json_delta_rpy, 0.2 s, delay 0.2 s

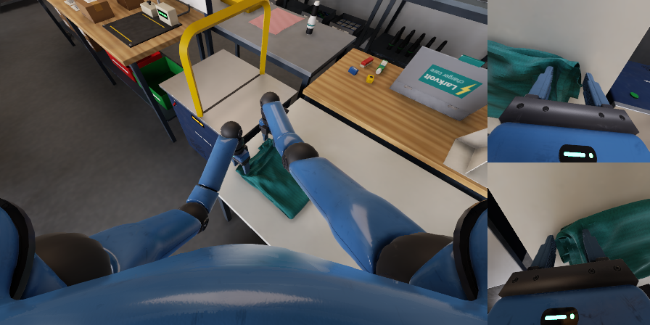R 652 -131 35, -13 -13 -98, -69 -71 18, 52. L 504 11 35, -10 -15 -98, 68 71 -18, 58. Base. Head 0 60. Camera 97 0 776, 50 0 -87, 0 -100 0

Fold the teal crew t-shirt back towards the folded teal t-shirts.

{"right": {"position": {"x": 0.0, "y": 0.1, "z": -8.6}, "grip": 0.61}, "left": {"position": {"x": 0.3, "y": 0.0, "z": -3.0}}}
